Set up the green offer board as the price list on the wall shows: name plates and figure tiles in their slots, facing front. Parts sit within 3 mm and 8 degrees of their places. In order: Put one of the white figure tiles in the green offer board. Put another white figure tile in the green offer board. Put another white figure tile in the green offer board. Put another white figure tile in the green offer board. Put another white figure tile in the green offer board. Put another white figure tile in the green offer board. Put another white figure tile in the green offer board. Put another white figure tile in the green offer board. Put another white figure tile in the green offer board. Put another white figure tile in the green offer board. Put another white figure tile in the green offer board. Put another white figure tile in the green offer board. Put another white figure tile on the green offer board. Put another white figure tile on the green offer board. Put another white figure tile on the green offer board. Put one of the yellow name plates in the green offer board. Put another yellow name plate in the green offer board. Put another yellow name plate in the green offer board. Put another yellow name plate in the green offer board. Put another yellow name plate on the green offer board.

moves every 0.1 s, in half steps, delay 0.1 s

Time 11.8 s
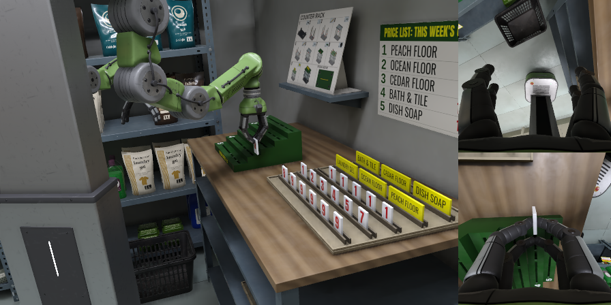C518 R509597578497600499403497475001t518492647i518509647m482506645r482495646e464550520 L397586646500600500598500482126t518574647i518426647m482426647r482574647e371532574

R429510539500500503500
R453524524
R478530511
R494522502
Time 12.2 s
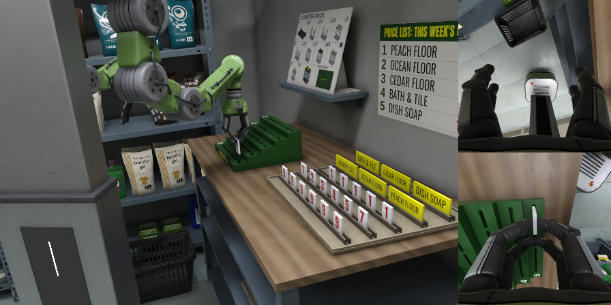C518 R496601586496600498403496475001t518492647i518509647m482506645r482495646e461552521 L397586646500600500598500482126t518574647i518426647m482426647r482574647e371532574

hold
hold
R498498497
hold
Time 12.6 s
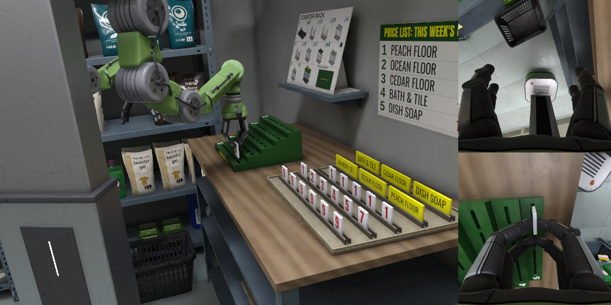C518 R496603586496600498403495475001t518492647i518509647m482506645r482495646e461553521 L397586646500600500598500482126t518574647i518426647m482426647r482574647e371532574

hold
R499500498
R499504498
R499508498500498500500
R500510497
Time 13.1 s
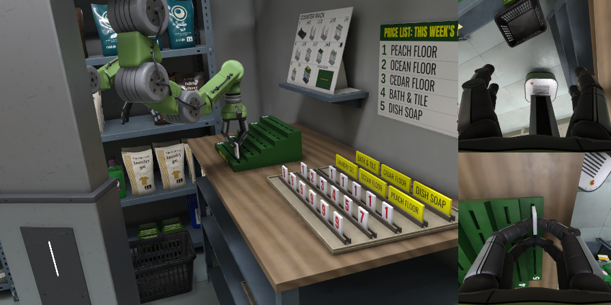C518 R496603586495600498403495474001t518492647i518509647m482506645r482495646e461553521 L397586646500600500598500482126t518574647i518426647m482426647r482574647e371532574

R502510499
R500508500
R499508498503500500500
R499510498
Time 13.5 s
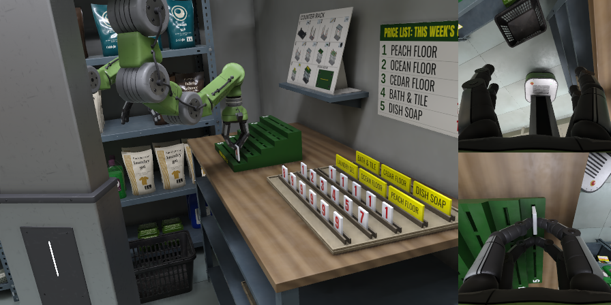C518 R497606586495600498404495474001t518492647i518509647m482506645r482495646e461554521 L397586646500600500598500482126t518574647i518426647m482426647r482574647e371532574

R498510497
R499510498
R499510498
R499510498
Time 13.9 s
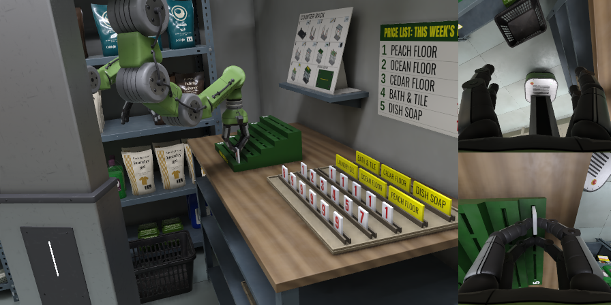C518 R497609586495600499404495473001t518492647i518509647m482506645r482495646e461556520 L397586646500600500598500482126t518574647i518426647m482426647r482574647e371532574

R498510497
R498510497
R499508498
R499504498
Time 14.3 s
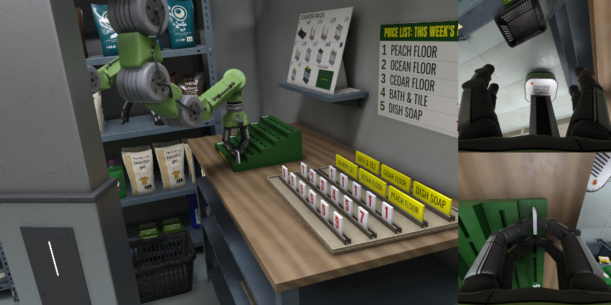C518 R497611586495600499404495473001t518492647i518509646m482506645r482495646e460556520 L397586646500600500598500482126t518574647i518426647m482426647r482574647e371532574

hold
hold
Rt500509496i500486494m500489495r500511495
R499500498500498500500t500504498i500494498m500495498r500505498
Rt500499500i500501500m500501500r500499500
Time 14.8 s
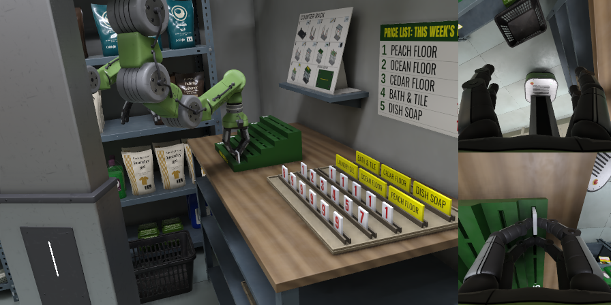C518 R497611586495600499404495473001t518492647i518509646m482506646r482495646e460556520 L397586646500600500598500482126t518574647i518426647m482426647r482574647e371532574

Rt500499500m500501500r500499500
R499498498t500498500i500502500m500502500r500498500
R499494498t500498500i500502500m500502500r500498500
R499474498t500495500i500504500m500504500r500495500
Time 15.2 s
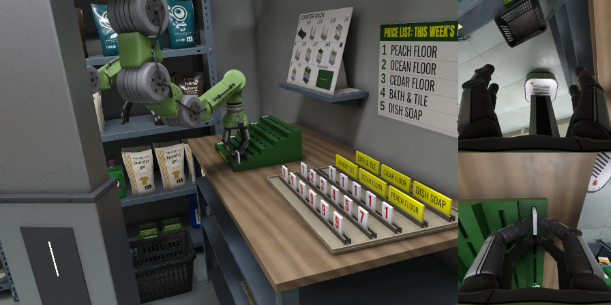C518 R497611586495600499404495473006t518490647i518512647m482508646r482492646e460556520 L397586646500600500598500482126t518574647i518426647m482426647r482574647e371532574

R501456492t500494500i500506500m500507500r500493500
R521460465i500504500r500493501
R543478434m500505501
R556490414500502500500
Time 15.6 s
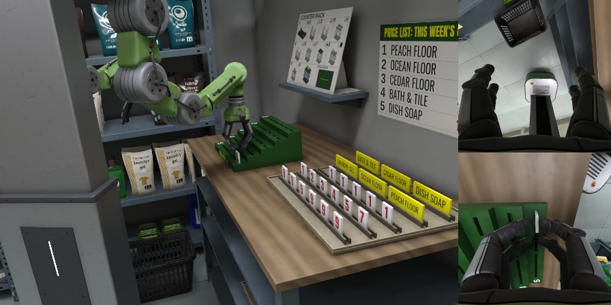C518 R501604579495600499404495473016t518484647i518516647m482514646r482485647e461554517 L397586646500600500598500482126t518574647i518426647m482426647r482574647e371532574

R561496411
R563498410m500501500r500499500
R561500411499500498500
R560500409
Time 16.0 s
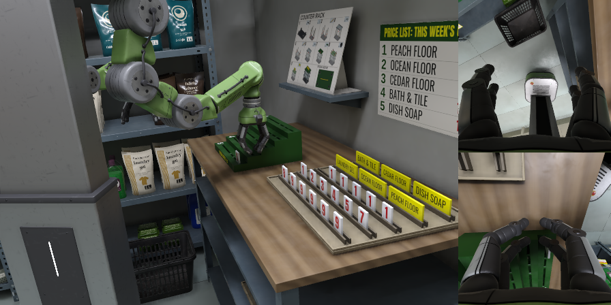C518 R515603560495600500404496474017t518484647i518516647m482516647r482484647e461554509 L397586646500600500598500482126t518574647i518426647m482426647r482574647e371532574

R559498410499502498500
R561498411
R561498411
R560498409498500497500
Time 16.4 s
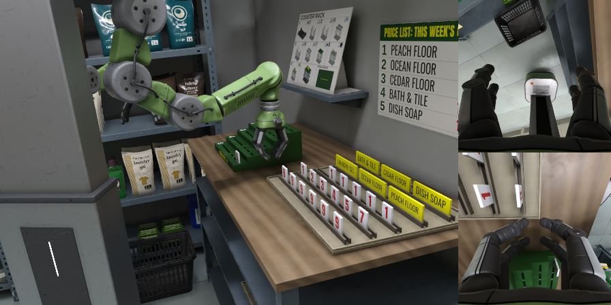C518 R529603541495600500403496474017t518484647i518516647m482516647r482484647e464553505 L397586646500600500598500482126t518574647i518426647m482426647r482574647e371532574

R560498409
R561496411
R561496411500502497500
R561498411
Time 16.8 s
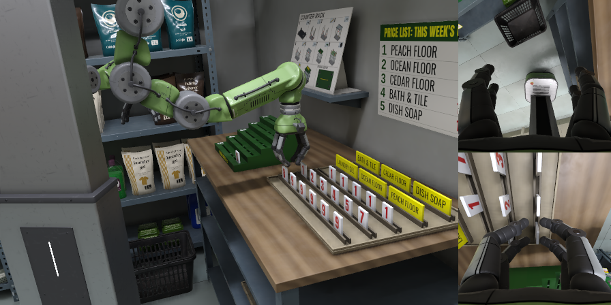C518 R542603522497600500403497475017t518484647i518516647m482516647r482484647e470552502 L397586646500600500598500482126t518574647i518426647m482426647r482574647e371532574

R561498411
R561496411498500497500
R559496410
R559498410
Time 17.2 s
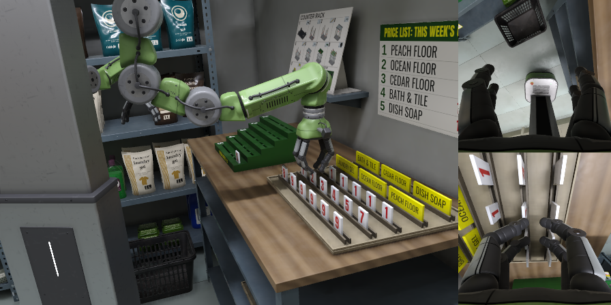C518 R556603503497600500403498475017t518484647i518516647m482516647r482484647e481549497 L397586646500600500598500482126t518574647i518426647m482426647r482574647e371532574

R561498411
R561496411500502497500
R560496412
R560496409
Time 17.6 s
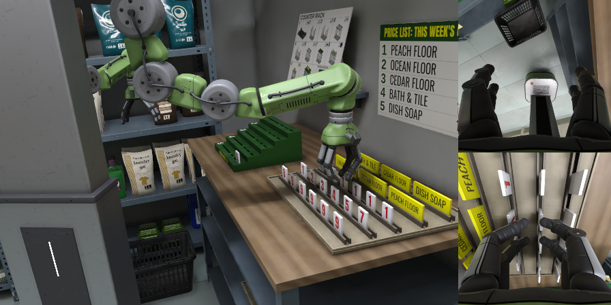C518 R569603484498600501403498476017t518484647i518516647m482516647r482484647e494544490 L397586646500600500598500482126t518574647i518426647m482426647r482574647e371532574

R560496412498502497500
R558496416
R552498425499500496500
R539502445
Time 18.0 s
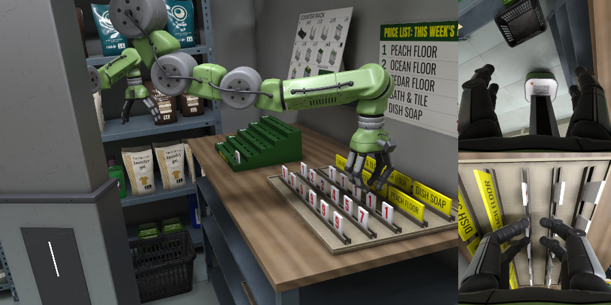C518 R582603466498600500403499477017t518484647i518516647m482516647r482484647e507535482 L397586646500600500598500482126t518574647i518426647m482426647r482574647e371532574

R525506462
R511506482
hold
R498500501
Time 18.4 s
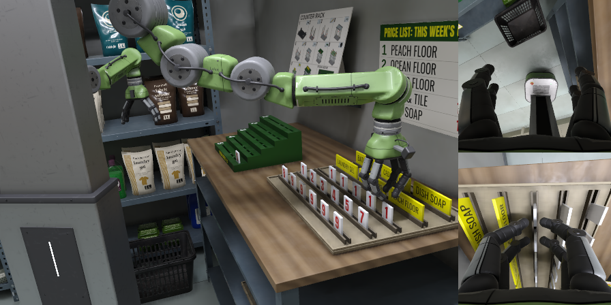C518 R586605461499600500403499477017t518484647i518516647m482516647r482484647e511532479 L397586646500600500598500482126t518574647i518426647m482426647r482574647e371532574

hold
hold
hold
R496504498500502500500
R494512499
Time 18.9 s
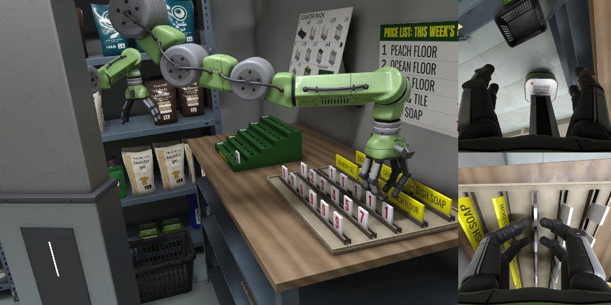C518 R586605461500600500403500477017t518484647i518516647m482516647r482484647e511532479 L397586646500600500598500482126t518574647i518426647m482426647r482574647e371532574

R494524499
R496530501t500503500i500497500m500497500r500503500
R497526500t500506500i500494500m500495500r500506500
R497516500
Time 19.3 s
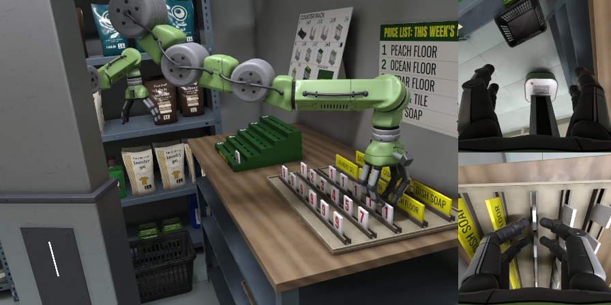C518 R585611461499600500403499477014t518485647i518515647m482515647r482485647e512533479 L397586646500600500598500482126t518574647i518426647m482426647r482574647e371532574

R499506498t500506500i500494500m500495500r500506500
R496502498t500506500i500494500m500495500r500506500
Rt500506500i500494500m500495500r500506500
Rt500500499i500499499m500495500r500505500
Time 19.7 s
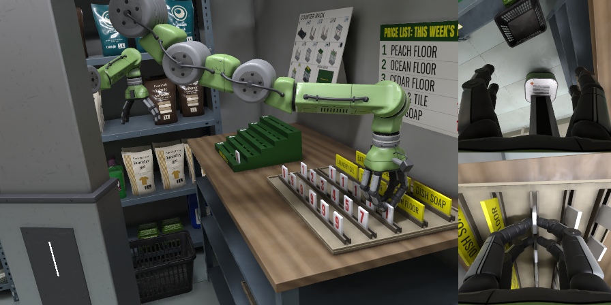C518 R585612461499600500403499477003t518491647i518510648m482509647r482492647e512533479 L397586646500600500598500482126t518574647i518426647m482426647r482574647e371532574

R497500500t500504498i500494497m500497499r500503498
Rt500508496i500488494m500492496r500508495
Rt500512495i500484493m500487493r500513493
R497496500t500512495i500482492m500486493r500514493
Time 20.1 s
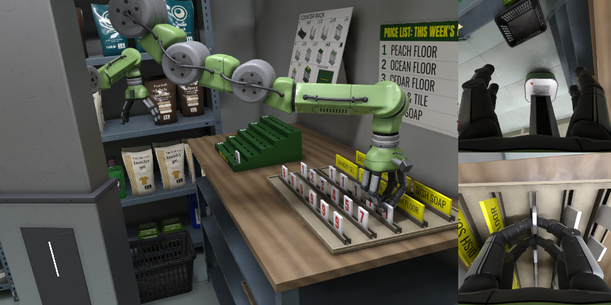C518 R585612461500600500403500477002t518492647i518510647m482507646r482494646e512533479 L397586646500600500598500482126t518574647i518426647m482426647r482574647e371532574

R496488498
R496478498
R497466500
R497458500
